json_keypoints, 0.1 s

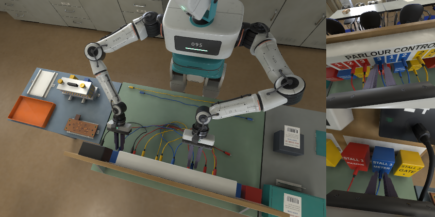R 637 -337 65, 71 0 -70, 0 -100 0, 21. L 635 87 225, 71 0 -71, 0 -100 0, 21. Base. Camera 696 62 1096, -32 -19 -93, -25 96 -11
{"right": {"points": [552.1, -337.7, 149.1, 637.2, -317.2, 64.6, 637.2, -357.7, 64.5]}, "left": {"points": [550.1, 87.5, 309.9, 634.9, 66.9, 225.1, 634.9, 107.5, 224.9]}, "base": [0.0, 0.0, 0.000]}

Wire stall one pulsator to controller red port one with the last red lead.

{"right": {"points": [543.1, -337.0, 155.1, 628.4, -316.5, 70.8, 628.5, -357.0, 70.7]}, "left": {"points": [533.6, 88.8, 319.3, 618.6, 69.0, 234.4, 618.2, 109.6, 234.2]}, "base": [0.1, 0.0, 0.000]}
